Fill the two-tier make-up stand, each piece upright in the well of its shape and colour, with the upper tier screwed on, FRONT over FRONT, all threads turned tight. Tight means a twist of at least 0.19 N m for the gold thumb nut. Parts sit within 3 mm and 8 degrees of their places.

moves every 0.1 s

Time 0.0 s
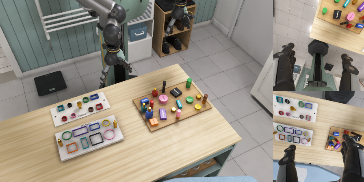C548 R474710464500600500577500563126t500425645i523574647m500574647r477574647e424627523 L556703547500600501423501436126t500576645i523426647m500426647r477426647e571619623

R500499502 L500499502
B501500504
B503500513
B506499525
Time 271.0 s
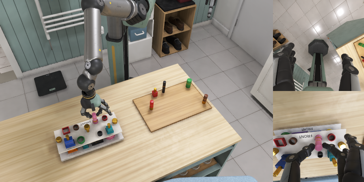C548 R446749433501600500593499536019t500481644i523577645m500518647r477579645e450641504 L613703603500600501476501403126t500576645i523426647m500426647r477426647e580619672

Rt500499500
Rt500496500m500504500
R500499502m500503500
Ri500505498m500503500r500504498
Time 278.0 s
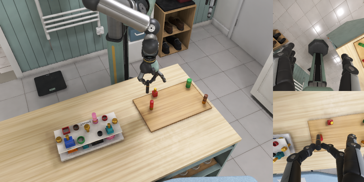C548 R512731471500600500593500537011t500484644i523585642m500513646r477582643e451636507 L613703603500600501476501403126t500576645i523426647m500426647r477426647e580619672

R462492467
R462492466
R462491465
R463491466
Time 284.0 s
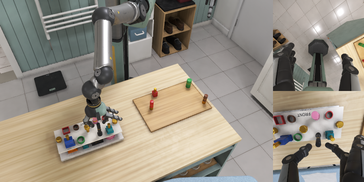C548 R455738415499600501593501537036t500472645i523598633m500527646r477602629e462649492 L613703603500600501476501403126t500576645i523426647m500426647r477426647e580619672

R520473517499494500500
R530486525500492500500
R537500530501489499500i500506494
R539507532501488499500e491488514
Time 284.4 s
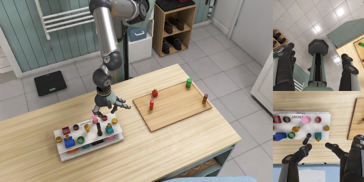C548 R467732425499600500587501548036t500472645i523598633m500527646r477602629e459640499 L613703603500600501476501403126t500576645i523426647m500426647r477426647e580619672

R540508532500488500500i500504496
R540507533500488500500i500504496
R540506532500488499500
R540507532500488499500i500504496
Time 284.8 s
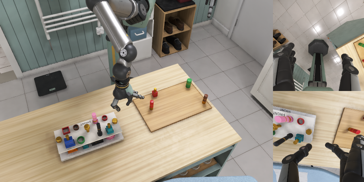C548 R486736438499600499577501564036t500472645i523598633m500527646r477602629e455636504 L613703603500600501476501403126t500576645i523426647m500426647r477426647e580619672

R539507531500488499500
R540507532501488500500
R540507532501489500500
R540508532500488499500i500504496
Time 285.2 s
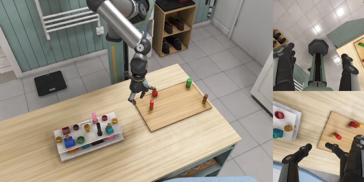C548 R504740452499600500564501576036t500472645i523598633m500527646r477602629e457636503 L613703603500600501476501403126t500576645i523426647m500426647r477426647e580619672

R540507532500488499500
R540507532500488500500
R540507532500488500500
R540507532500488499500i500504496
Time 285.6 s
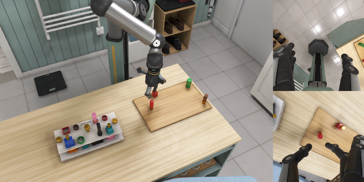C548 R522744466499600499549501587036t500472645i523598633m500527646r477602629e462639498 L613703603500600501476501403126t500576645i523426647m500426647r477426647e580619672

R540507532501488499500
R540508531501488500500
R540508531500488500500
R540507532500488500500i500504496e533516481
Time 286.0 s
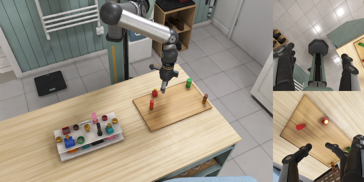C548 R540748480499600500532500595036t500472645i523598634m500527646r477602629e473645490 L613703603500600501476501403126t500576645i523426647m500426647r477426647e580619672

R540507532500488499500e537512485
R540507532500488499500
R539506530500489499500
R539506530500489499500
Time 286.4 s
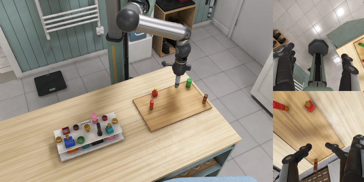C548 R558751493500600499515501599036t500472645i523597634m500527646r477602629e491648485 L613703603500600501476501403126t500576645i523426647m500426647r477426647e580619672

R539506531500488499500i500504497
R537506530500489499500
R534506527500490499500
R524507520501493499500i500504496
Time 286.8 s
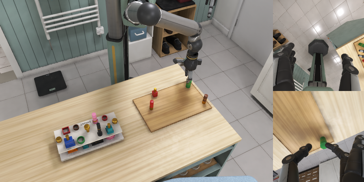C548 R574755506500600499498501600036t500472645i523599632m500527646r477602629e513643489 L613703603500600501476501403126t500576645i523426647m500426647r477426647e580619672

R513508511501496499500
R505505504500498499500i500504497
hold
hold
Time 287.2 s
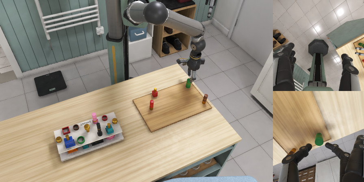C548 R578757508500600500494500600036t500472645i523601630m500527646r477602629e518643491 L612703603500600501476501403126t500576645i523426647m500426647r477426647e580619672

R499498502500500500500i500501499
hold
R499499501
hold
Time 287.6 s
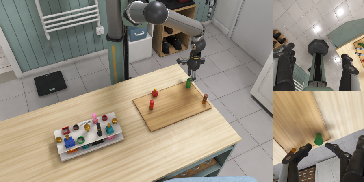C548 R578757509500600500494500600036t500472645i523602629m500527646r477602629e518643491 L613703603500600501476501403126t500576645i523426647m500426647r477426647e580619672

hold
hold
R499508502
R500517502
R500517501
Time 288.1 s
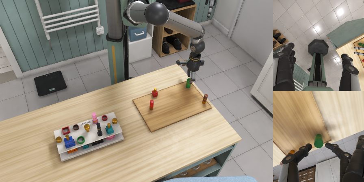C548 R578761509500600500494500600036t500472645i523602629m500527646r477602629e520644490 L612703603500600501476501403126t500576645i523426647m500426647r477426647e580619672

R500513501
R499507501
hold
hold
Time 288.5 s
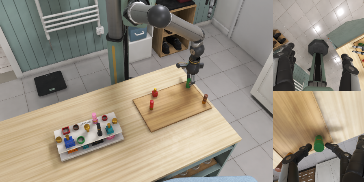C548 R578765509500600500494500600036t500472645i523602629m500527646r477602629e522646490 L613703603500600501476501403126t500576645i523426647m500426647r477426647e580619672

hold
Rt500501500m500499500
Rt500504500m500496500
hold
Rt500504500m500496500
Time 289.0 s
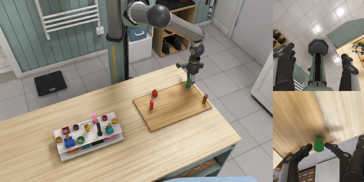C548 R578765509500600500494500600032t500475645i523602629m500524646r477602629e522646490 L613703603500600501476501403126t500576645i523426647m500426647r477426647e580619672

Rt500504500m500496500
Rt500504500m500496500
Rt500502500
Rt500506498i500496503m500490497r500498502
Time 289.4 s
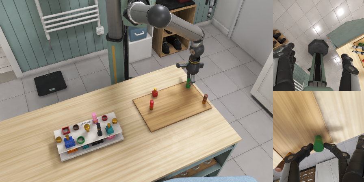C548 R578765509500600500494500600026t500477645i523602629m500521647r477602629e522646490 L613703603500600501476501403126t500576645i523426647m500426647r477426647e580619672

Rt500510497i500494505m500483494r500495505
Rt500512496i500494505m500481493r500492506
Rt500513496i500494505r500493506
Ri500494505m500482493r500494505
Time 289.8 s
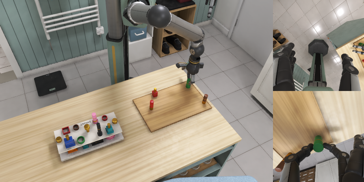C548 R578765509500600500494500600023t500479645i523595635m500519646r477595635e522646490 L613703603500600501476501403126t500576645i523426647m500426647r477426647e580619672

R499497501i500493505r500493505
R496486499i500493504
R491475496
R477475486i500494504r500496502
